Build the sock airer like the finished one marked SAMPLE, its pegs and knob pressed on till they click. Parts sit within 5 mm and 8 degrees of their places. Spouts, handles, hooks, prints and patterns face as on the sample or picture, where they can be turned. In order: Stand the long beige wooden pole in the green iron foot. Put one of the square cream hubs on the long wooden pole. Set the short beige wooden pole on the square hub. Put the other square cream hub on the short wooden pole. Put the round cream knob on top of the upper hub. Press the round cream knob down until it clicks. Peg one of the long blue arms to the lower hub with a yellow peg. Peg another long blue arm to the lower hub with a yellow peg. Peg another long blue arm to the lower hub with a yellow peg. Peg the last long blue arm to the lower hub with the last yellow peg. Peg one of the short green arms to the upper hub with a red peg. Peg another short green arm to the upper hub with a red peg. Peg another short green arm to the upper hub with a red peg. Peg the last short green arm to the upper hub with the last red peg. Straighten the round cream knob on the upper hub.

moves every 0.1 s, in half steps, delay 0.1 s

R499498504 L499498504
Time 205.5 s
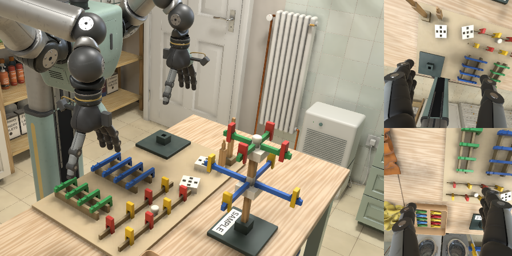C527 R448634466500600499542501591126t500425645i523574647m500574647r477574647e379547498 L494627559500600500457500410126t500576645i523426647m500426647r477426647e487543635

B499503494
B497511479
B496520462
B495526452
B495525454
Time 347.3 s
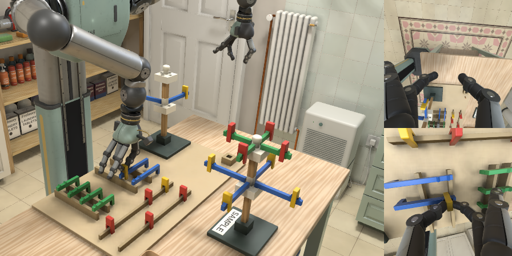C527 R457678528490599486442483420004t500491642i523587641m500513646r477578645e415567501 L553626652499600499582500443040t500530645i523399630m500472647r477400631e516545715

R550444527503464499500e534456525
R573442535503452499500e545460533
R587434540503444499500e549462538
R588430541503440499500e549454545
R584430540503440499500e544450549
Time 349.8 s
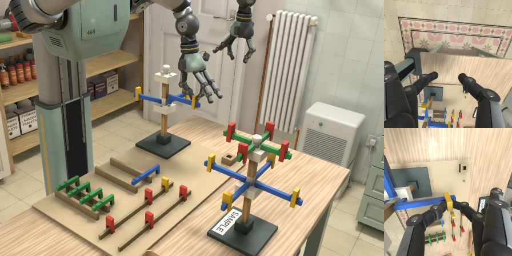C527 R509637577516598487581479445004t500491642i523587641m500513646r477578645e445535544 L552625652499600499582500443040t500530645i523399630m500472647r477400631e516545715

R496506499497500501500
R496504499
R496504499
R497504498
R497506498
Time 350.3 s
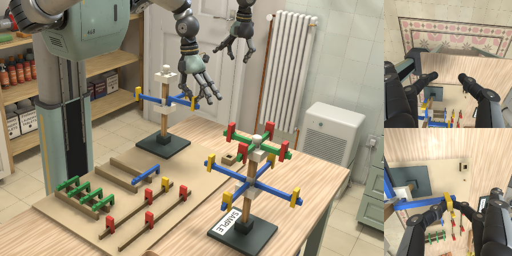C527 R509639577515598486581479446004t500491642i523587641m500513646r477578645e446536545 L552625652499600499582500443040t500530645i523399630m500472647r477400631e516545715

R497506501
R496504502
hold
hold
hold
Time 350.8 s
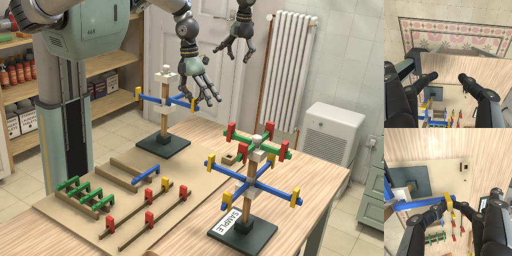C527 R509640577515598486581479446004t500491642i523587641m500513646r477578645e446536545 L552625652499600499582500443040t500530645i523399630m500472647r477400631e516545715

R496498499498500499500
R496498499497500498500
hold
R496500499
hold
hold
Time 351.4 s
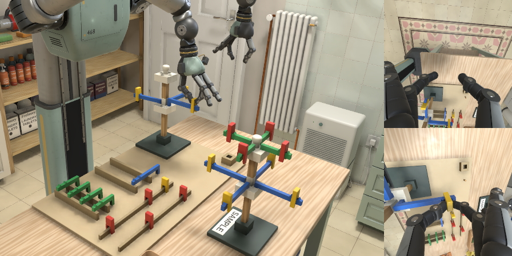C527 R509641577516597484581478446004t500491642i523587641m500513646r477578645e446536545 L552625652499600499582500443040t500530645i523399630m500472647r477400631e516545715

hold
R496506499
R496512499
R497514498
R499512497502502504500
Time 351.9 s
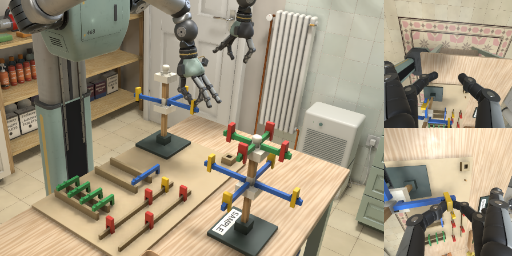C527 R508643577516597484581478446004t500491642i523587641m500513646r477578645e447537545 L552625652499600499582500443040t500530645i523399630m500472647r477400631e516545715

R499510494504502505500
R499508494504502505500
R498504496
hold
hold
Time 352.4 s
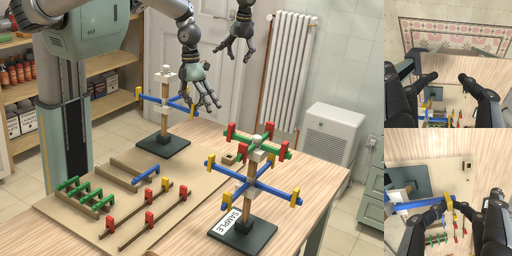C527 R509645576512598486581482444004t500491642i523587641m500513646r477578645e448539545 L552625652499600499582500443040t500530645i523399630m500472647r477400631e516545715

Rt500529481m500453464
Rt500511495m500480492
Rt500499500i500501500m500499500
Rm500500499
Rt500500499m500500499
Rt500500499m500500499
Rt500498500i500499501m500501500
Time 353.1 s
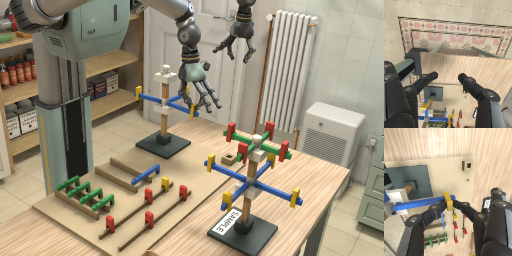C527 R509645576512598486581482444010t500488642i523588641m500516646r477578645e448539545 L552625652499600499582500443040t500530645i523399630m500472647r477400631e516545715

Rt500492501i500505497m500506500r500508496
Rt500485502i500509493m500511500r500516491
Rt500487502i500511492m500509500
Rm500505500r500513492
Rt500496501i500506495r500509493
Ri500504497r500508494
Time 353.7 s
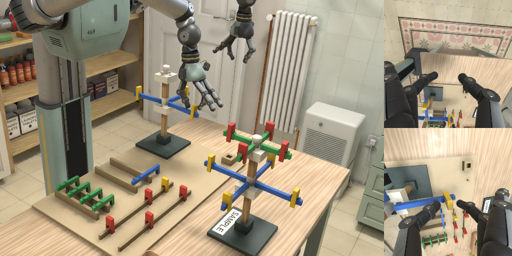C527 R509645576512598486581482444033t500475644i523596635m500525647r477595635e448539545 L552625652499600499582500443040t500530645i523399630m500472647r477400631e516545715

Ri500504497r500506495
hold
Ri500504496r500502498
R497496501i500503497
R497486501
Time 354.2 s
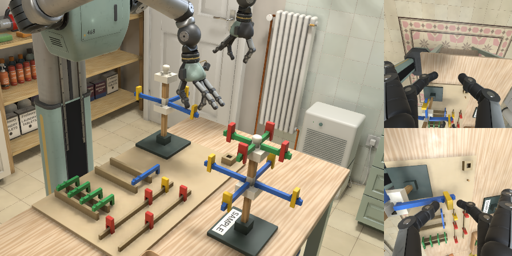C527 R509645576512598486581482444034t500474645i523600632m500525647r477602630e448539545 L552625652499600499582500443040t500530645i523399630m500472647r477400631e516545715

R496476499
R496466499
R495460494500504500500
R487474469503520499500
R477498441506540499500
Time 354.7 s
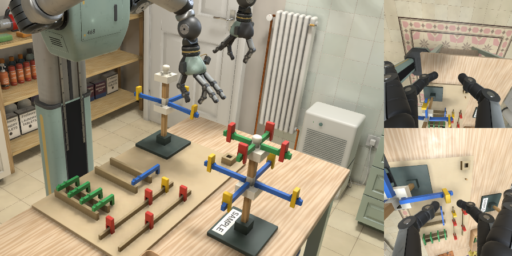C527 R509637575512598486579482442034t500474645i523602629m500525647r477602629e445535543 L552625652499600499582500443040t500530645i523399630m500472647r477400631e516545715

R469522418507556500500
R464536408508566498500
R465552409507570497500
R467562414506570499500
R469570418504572501500
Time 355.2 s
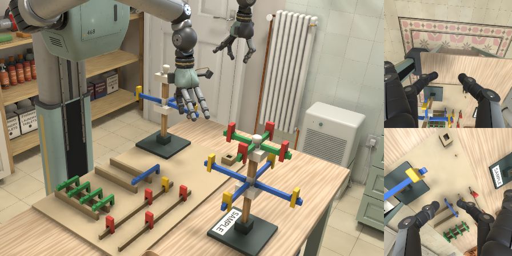C527 R500647552505599488534487407034t500474645i523602629m500525647r477602629e438545525 L552625652499600499582500443040t500530645i523399630m500472647r477400631e516545715

R469574418503572499500e488558458
R469576418500572500500e487558462
R469574418500570500500e486558467
R472566428500562500500
R475558437498554499500
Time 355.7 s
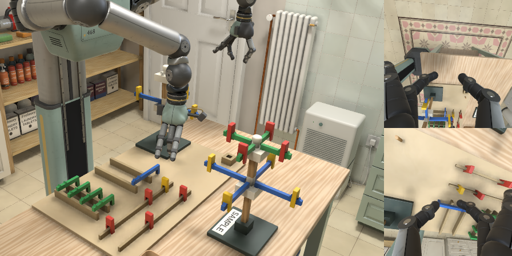C527 R492668529496599490468489406034t500474645i523602629m500525647r477602629e434561515 L552625652499600499582500443040t500530645i523399630m500472647r477400631e515545715

R483540457498540499500
R489524473498524499500
R492510487498512499500
R495502497
hold
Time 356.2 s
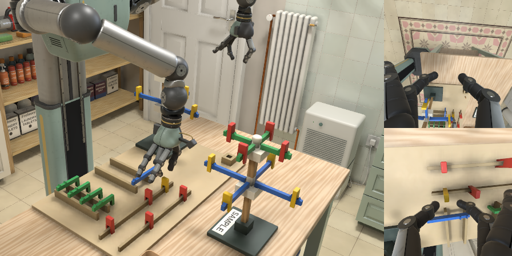C527 R489676521494599490444488418034t500474645i523602629m500525647r477602629e432566512 L552625652499600499582500443040t500530645i523399630m500472647r477400631e515545715

hold
R497510501t500503500m500497500
R500522500502500501500t500505500m500495500
R500526500
R498522499t500505499m500493498r500500501
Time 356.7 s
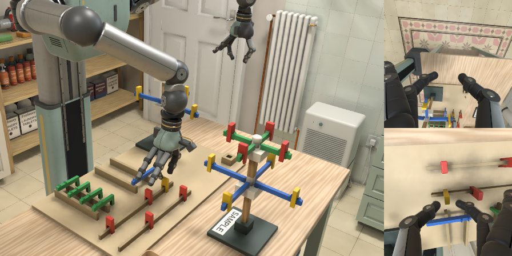C527 R490679521493599491444488418028t500476645i523602629m500522647r477602629e433568513 L552625652499600499582500443040t500530645i523399630m500472647r477400631e515545715

R497522501t500518493i500496504m500474489r500498502
R497518501t500504499i500501500m500495499r500500501
Rt500497501m500506502
R496504499t500493503m500511505r500501499
hold
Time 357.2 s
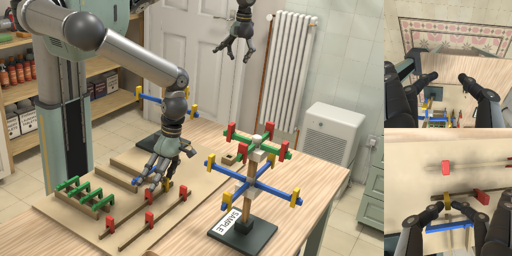C527 R490684521493599491444488418016t500482644i523601630m500516645r477602630e434571513 L552625652499600499582500443040t500530645i523399630m500472647r477400631e515545715

Rt500498501m500503501r500502498
Rt500501500m500498500r500502498
Rt500505500m500494500
Rm500494500
Rt500505500m500494500
Rt500505500m500494500
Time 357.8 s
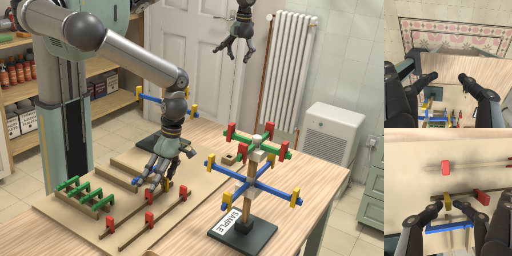C527 R490684521493599491444488418015t500482645i523601631m500515647r477600632e434571513 L552625652499600499582500443040t500530645i523399630m500472647r477400631e515545715

Rt500505500m500494500
Rt500505500m500494500
Rt500508496i500501499m500486493r500502498
Rt500525486i500498501m500462474r500499500
Rt500538473i500495504m500448451r500497503
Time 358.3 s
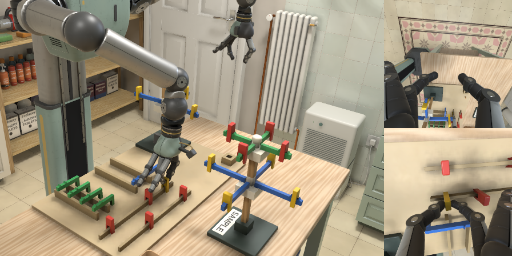C527 R490684521493599491444488418008t500486645i523601631m500511648r477600632e434571513 L552625652499600499582500443040t500530645i523399630m500472647r477400631e515545715

R498496499t500541468i500494505m500447444r500495504
R497480501i500495504m500446445r500495504
R492462502t500539470i500496503r500495504
R463450501m500446444r500495503
R430448500t500538471i500497502
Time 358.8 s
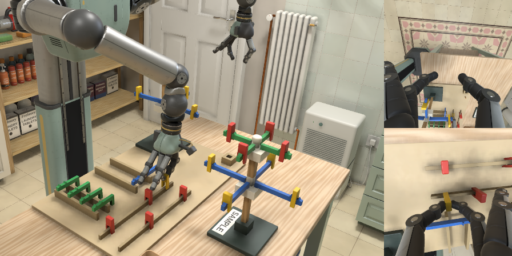C527 R488679521494599491444489418004t500489643i523592638m500510646r477592638e431567511 L553625652499600499582500443040t500530645i523399630m500472647r477400631e515545715

R409454498r500497502
R407466502r500495503
R431490501i500499501r500494503
R460512502i500498501r500497502
R483514500i500499501r500497502
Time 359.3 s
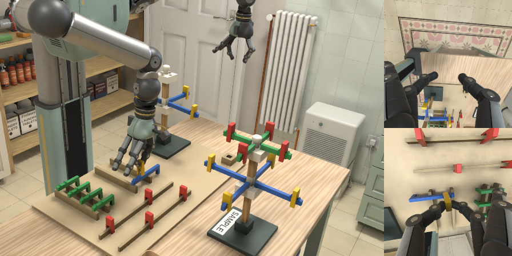C527 R468671521494599490444489418004t500489643i523589640m500510646r477584642e415562502 L552625652499600499582500443040t500530645i523399630m500472647r477400631e515545715

R494506501r500497502
Rr500499500
hold
Rr500500499
R499504502496502502500t500538472r500498501
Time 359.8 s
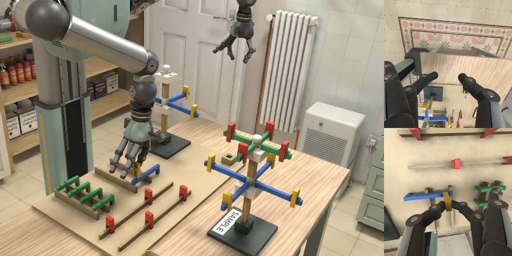C527 R467673521493599491444488418004t500489643i523587641m500510646r477583643e415562502 L552625652499600499582500443040t500530645i523399630m500472647r477400631e515545715

R501508503491502503500r500496502
R499512504
R496512502496500502500
R496516499499500502500
R497520498e513506506
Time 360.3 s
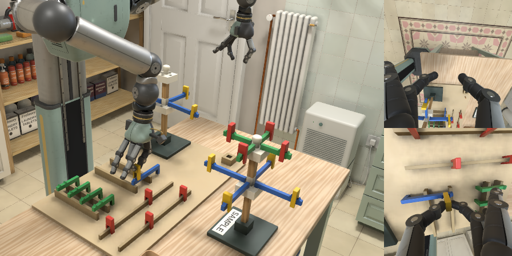C527 R467676522491599486444483419004t500489643i523587641m500510646r477579645e420564504 L552625652499600499582500443040t500530645i523399630m500472647r477400631e515545715

R497522498e511508505
R497524501e506518499
R496524499e506520499
R497524498e508514503
R495530497
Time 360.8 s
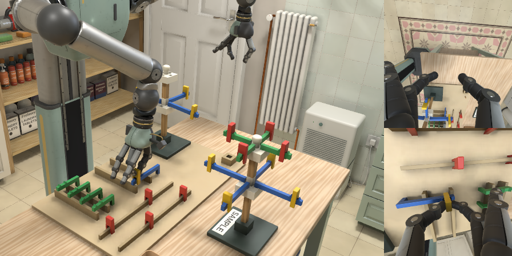C527 R467679522491599486444483419004t500489643i523587641m500511646r477579645e421566504 L552625652499600499582500443040t500530645i523399630m500472647r477400631e516544715

R495526497
R495522497
hold
Rm500444446r500498500
hold
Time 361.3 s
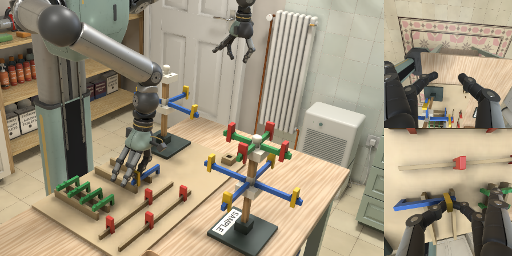C527 R468681522491599486444483419004t500491642i523587641m500512645r477577645e422567505 L552625653499600499582500443040t500530645i523399630m500472647r477400631e516545715

R495518497
R495504497
R495488497
R495466497
R497440505
R495426533
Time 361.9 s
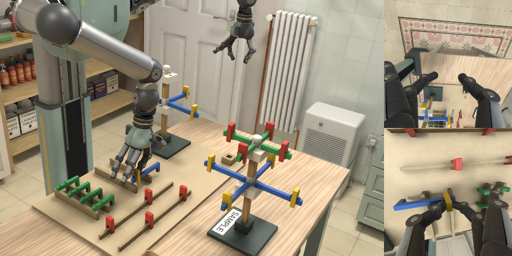C527 R467675521491599486444483419004t500490642i523587641m500512646r477577645e419563504 L553625652499600499582500443040t500530645i523399630m500472647r477400631e515545715

R495424557497500501500
R498420571e522446527
R500416575497500501500e527424542
R497414575497500501500e528408558
R495414579496502502500e526414561
